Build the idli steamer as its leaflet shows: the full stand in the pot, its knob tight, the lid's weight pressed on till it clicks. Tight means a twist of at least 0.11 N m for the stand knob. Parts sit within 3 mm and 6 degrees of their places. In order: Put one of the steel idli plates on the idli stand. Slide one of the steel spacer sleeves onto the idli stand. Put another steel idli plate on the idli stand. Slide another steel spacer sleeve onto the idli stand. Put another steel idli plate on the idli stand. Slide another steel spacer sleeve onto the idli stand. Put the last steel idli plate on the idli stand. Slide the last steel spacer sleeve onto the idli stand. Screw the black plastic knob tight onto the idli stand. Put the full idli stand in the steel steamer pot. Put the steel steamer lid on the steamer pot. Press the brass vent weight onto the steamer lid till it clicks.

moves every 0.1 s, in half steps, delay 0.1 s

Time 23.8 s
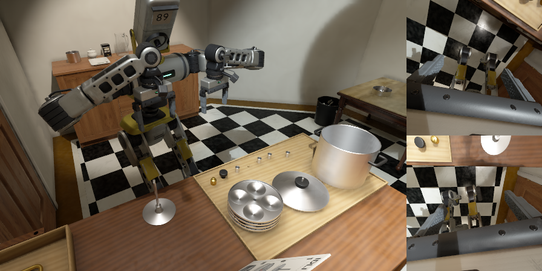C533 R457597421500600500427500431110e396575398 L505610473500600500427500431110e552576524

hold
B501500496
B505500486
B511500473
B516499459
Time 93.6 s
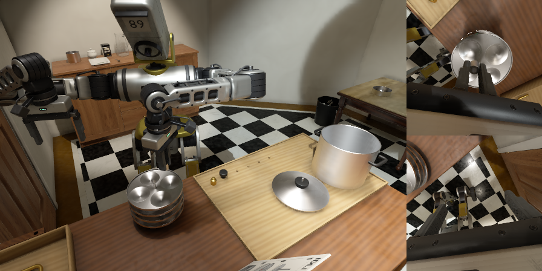C533 R389597397500600500401500486110e332571430 L463614385501600501464501407017e527564418

L487512487
hold
hold
L502500499
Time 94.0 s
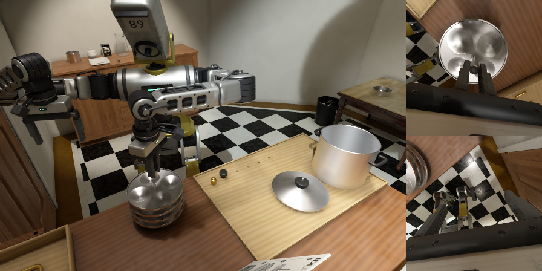C533 R389597397500600500401500486110e332571430 L458617381500600500464500407017e521566416

hold
L500500500
L494508502
L487514506
L489518505
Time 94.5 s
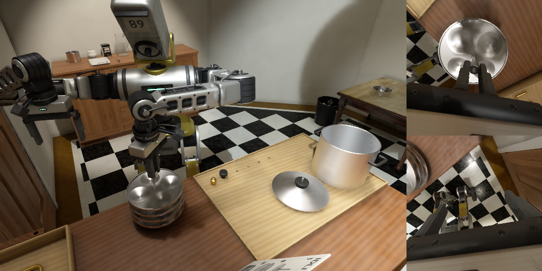C533 R389597397500600500401500486110e332571430 L457618382500600500464500407017e521566415

L494520502
L500522500
L500520500e503502501
hold
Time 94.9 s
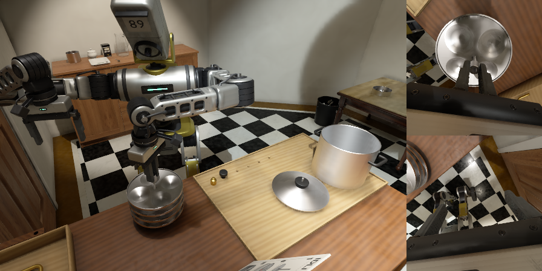C533 R389597397500600500401500486110e332571430 L456622382500600500464500407017e520568415

L500502500
hold
hold
L500522500
L500540500
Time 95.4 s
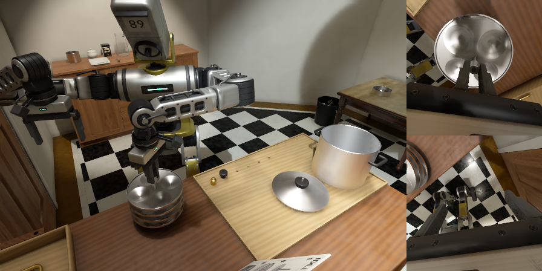C533 R389597397500600500401500486110e332571430 L456623382500600500464500407017e520568415

L500538500
L500522500500500500515
L500510500
hold
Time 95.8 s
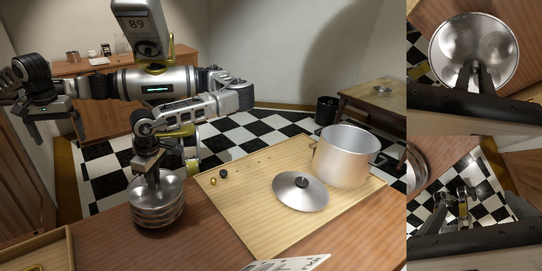C533 R389597397500600500401500486110e332571430 L456630382500600500464500407028e521572414

hold
hold
hold
L527472494500498500514
L558446493500496500500
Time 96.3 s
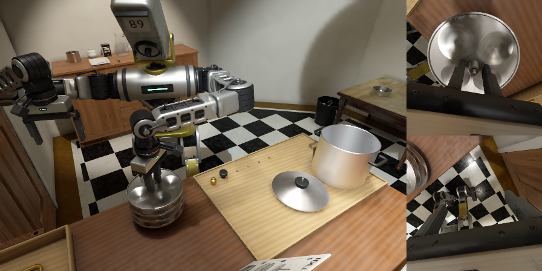C533 R389597397500600500401500486110e332571430 L457630382500600500464500407032e521572414

L584454511501492502500
L594482533501490502500e590490538
L594508550500488500500e596500546
L587526562500488500500e589508551
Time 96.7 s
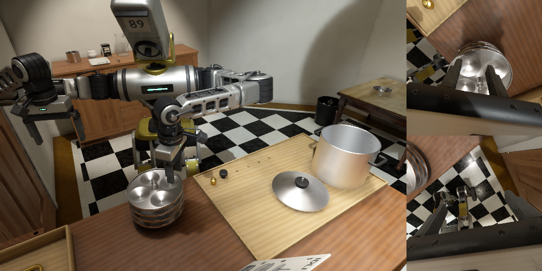C533 R389597397500600500401500486110e332571430 L475622386499600500470500405046e535568420

L580540569502488499500e584516554
L578546570502488499500e578520559
L577548571502488499500
L574548571500488500500
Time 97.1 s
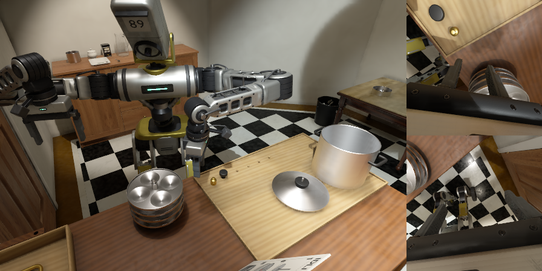C533 R389597397500600500401500486110e332571430 L492631400500600500479500402046e554571432

L573548569500488500500
L570546569502490499500
L561538558502492499500
L546530544502492499500
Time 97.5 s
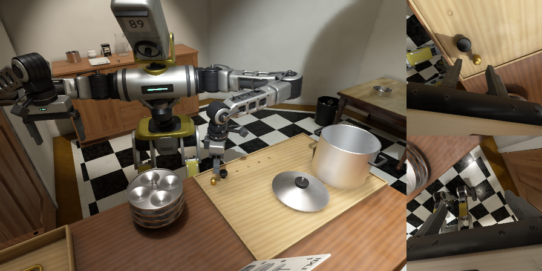C533 R389597397500600500401500486110e332571430 L507641415500600500487500401046e568577449

L526516524
hold
L500500500
hold
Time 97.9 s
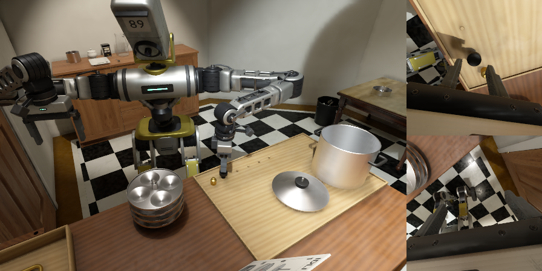C533 R389597397500600500401500486110e332571430 L512643420500600500490500401046e573580457

L500504500
L500520500
L500538500
L500544500
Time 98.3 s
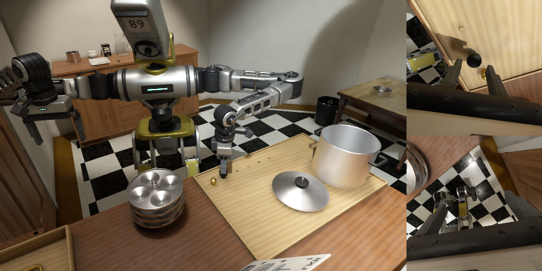C533 R389597397500600500401500486110e332571430 L512645420500600500490500401046e573581457

L500538500
L500530500e501504497
L500522500
hold
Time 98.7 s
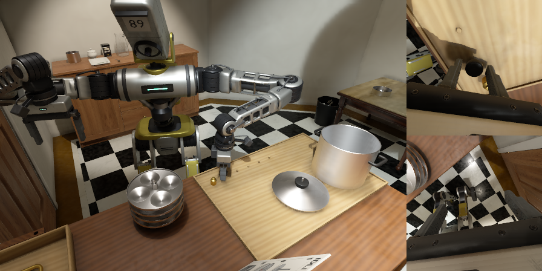C533 R389597397500600500401500486110e332571430 L512654420500600500489500401046e572584456

hold
L500500500
L500500500500500500460
L500500500500500500460
L500500500500500500462
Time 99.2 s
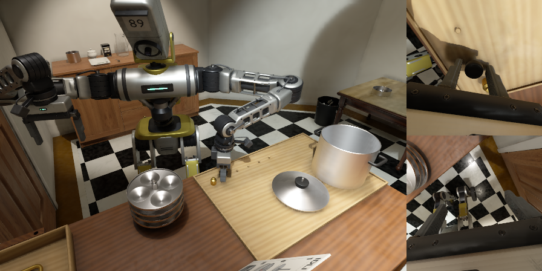C533 R389597397500600500401500486110e332571430 L512655419500600500490500401038e572584455

hold
L500492500
L500480500
L497458499500502500500
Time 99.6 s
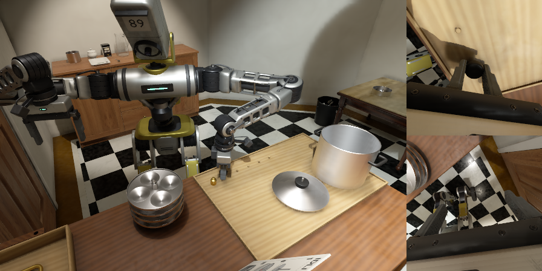C533 R389597397500600500401500486110e332571430 L512654419500600500490500401030e572584455

L492436496500504500500
L478424486500506500500
L457424471500508500500
L439432459500510500500e456460431
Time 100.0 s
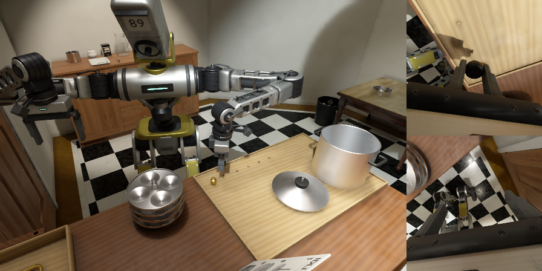C533 R389597397500600500401500486110e332571430 L508640417500600500486500401030e571579454

L427440452500510500500e443458422
L422448449500510500500e437464424
L420456445500510500500e429468427
L420460445500510500500
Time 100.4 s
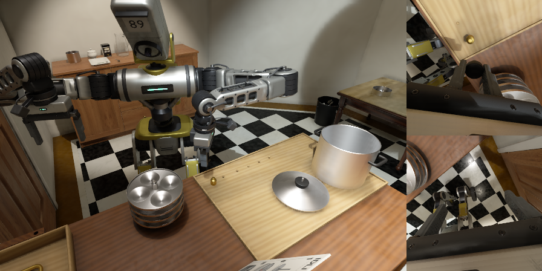C533 R389597397500600500401500486110e332571430 L493628407500600500479500402030e560571439

L418460446498510501500
L417462445498510501500
L419464444498510501500
L417468445500510500500
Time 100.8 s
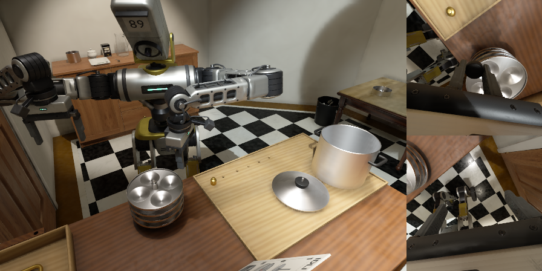C533 R389597397500600500401500486110e332571430 L477620396500600500473500404030e543566425

L417472445498510501500
L426486451498508501500
L447506463498506501500
L468514478498504501500
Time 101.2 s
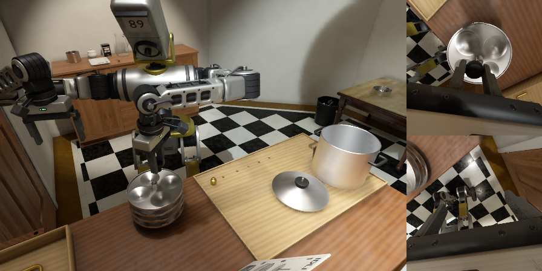C533 R389597397500600500401500486110e332571430 L459615384500600501465501406030e525564417

L489510491
hold
hold
hold
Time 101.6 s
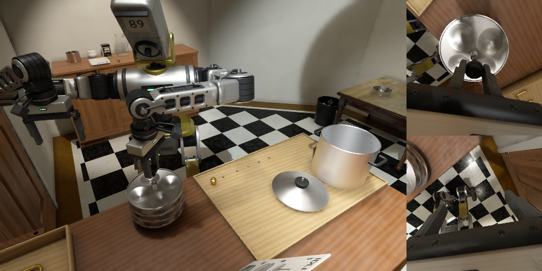C533 R389597397500600500401500486110e332571430 L456616382500600500464500407030e520565415

L500514500e497498499
L498524501
L498524501
L500518500
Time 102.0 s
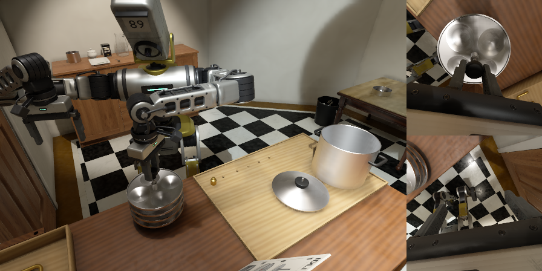C533 R389598397500600500401500486110e332572430 L456619382500600500464500407030e520566415

L502514499
L500512500
L500508500
hold
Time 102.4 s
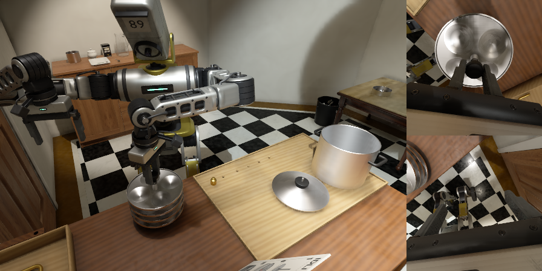C533 R389597397500600500401500486110e332572430 L456623382500600500464500407030e521567415

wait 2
L500504500
L500506500500508500500
L500504500502546499500
L500504500500586500500
